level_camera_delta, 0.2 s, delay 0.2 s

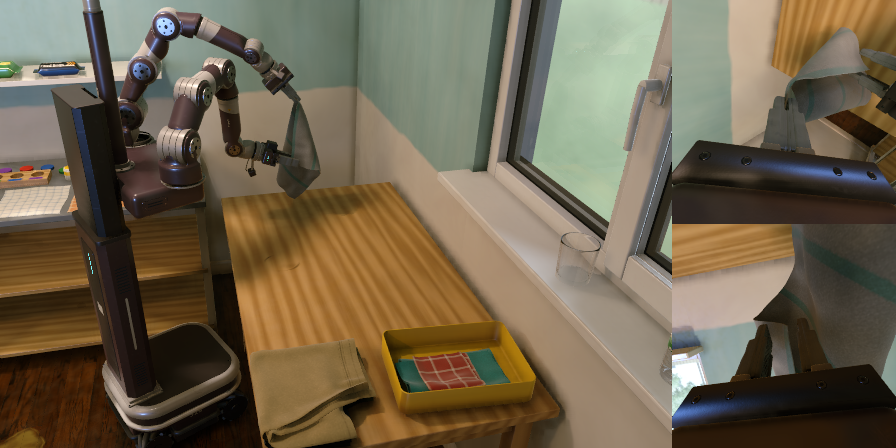R -140 850 1987, 91 34 23, -25 2 97, 32. L -133 634 2026, 59 77 26, -74 64 -23, 3. Base. Camera 1074, 1 49 87, 100 -1 0

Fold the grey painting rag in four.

R500501500500500500498 L500500500500500500502 B500500500
